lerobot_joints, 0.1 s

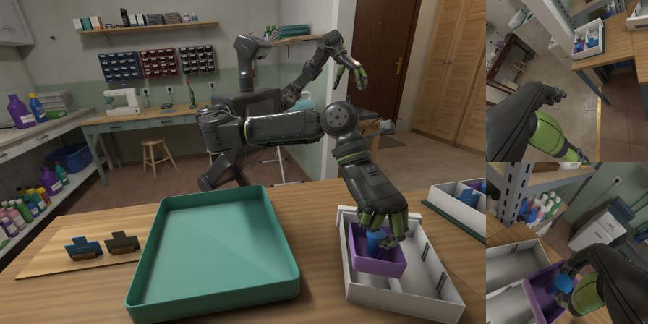R joints 97 29 -86 54 -117 73 -131, 703 -278 146, 2 1 -100, 92 -38 1, 25, tips 15 27 124, 23 68 125, 6 67 125, -10 43 56, -22 42 51. L joints 29 111 18 123 113 -86 37, 305 336 312, 0 0 -100, -100 0 0, 96, tips 15 12 123, 21 -106 124, 4 -106 125, -13 -107 122, -28 -104 102. Torso joints 316. Base. Camera 814 -666 465, -72 55 -42, 64 77 -8
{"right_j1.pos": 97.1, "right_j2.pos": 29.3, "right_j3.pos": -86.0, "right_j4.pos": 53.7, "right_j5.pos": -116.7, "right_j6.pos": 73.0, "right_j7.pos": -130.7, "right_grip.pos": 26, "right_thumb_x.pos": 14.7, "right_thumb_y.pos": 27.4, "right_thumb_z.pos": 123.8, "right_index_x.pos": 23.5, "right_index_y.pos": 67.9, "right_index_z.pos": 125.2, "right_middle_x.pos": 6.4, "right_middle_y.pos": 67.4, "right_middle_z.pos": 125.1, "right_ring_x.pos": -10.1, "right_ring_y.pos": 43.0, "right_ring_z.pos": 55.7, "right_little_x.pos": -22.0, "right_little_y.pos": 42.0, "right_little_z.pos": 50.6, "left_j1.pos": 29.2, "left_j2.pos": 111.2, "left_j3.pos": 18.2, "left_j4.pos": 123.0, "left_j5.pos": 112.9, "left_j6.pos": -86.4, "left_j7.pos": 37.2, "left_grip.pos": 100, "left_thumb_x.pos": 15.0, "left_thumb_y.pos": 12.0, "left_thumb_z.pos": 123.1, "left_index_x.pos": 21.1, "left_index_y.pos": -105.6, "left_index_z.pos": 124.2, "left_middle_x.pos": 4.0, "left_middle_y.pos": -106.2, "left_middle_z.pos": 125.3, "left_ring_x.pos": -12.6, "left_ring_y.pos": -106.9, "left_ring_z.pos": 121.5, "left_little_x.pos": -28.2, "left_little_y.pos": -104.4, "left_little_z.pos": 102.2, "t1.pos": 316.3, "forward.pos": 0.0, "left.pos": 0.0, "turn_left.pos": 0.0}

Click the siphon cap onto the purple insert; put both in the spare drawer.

{"right_j1.pos": 96.8, "right_j2.pos": 29.4, "right_j3.pos": -86.0, "right_j4.pos": 53.9, "right_j5.pos": -116.8, "right_j6.pos": 72.8, "right_j7.pos": -130.5, "right_grip.pos": 11, "right_thumb_x.pos": 18.4, "right_thumb_y.pos": 59.5, "right_thumb_z.pos": 110.8, "right_index_x.pos": 21.1, "right_index_y.pos": 50.9, "right_index_z.pos": 120.1, "right_middle_x.pos": 5.7, "right_middle_y.pos": 50.0, "right_middle_z.pos": 118.0, "right_ring_x.pos": -10.2, "right_ring_y.pos": 43.3, "right_ring_z.pos": 55.6, "right_little_x.pos": -21.7, "right_little_y.pos": 42.0, "right_little_z.pos": 50.5, "left_j1.pos": 29.2, "left_j2.pos": 111.3, "left_j3.pos": 18.2, "left_j4.pos": 123.0, "left_j5.pos": 112.9, "left_j6.pos": -86.4, "left_j7.pos": 37.2, "left_grip.pos": 100, "left_thumb_x.pos": 15.0, "left_thumb_y.pos": 11.9, "left_thumb_z.pos": 123.1, "left_index_x.pos": 21.1, "left_index_y.pos": -105.6, "left_index_z.pos": 124.2, "left_middle_x.pos": 4.0, "left_middle_y.pos": -106.2, "left_middle_z.pos": 125.3, "left_ring_x.pos": -12.6, "left_ring_y.pos": -106.9, "left_ring_z.pos": 121.5, "left_little_x.pos": -28.2, "left_little_y.pos": -104.4, "left_little_z.pos": 102.2, "t1.pos": 316.3, "forward.pos": 0.0, "left.pos": 0.1, "turn_left.pos": 0.0}
